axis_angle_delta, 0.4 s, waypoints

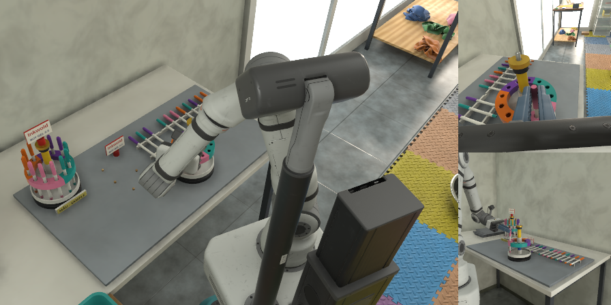R 361 158 174, 67 -67 -31, -71 -71 1, 9. Base. Camera -465 499 1033, 62 -35 -70, -43 -90 6

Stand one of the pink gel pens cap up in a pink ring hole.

position: 0.0 0.0 -0.3; rotation: 0.77 0.63 -0.04 0.2; gripper: 2.4
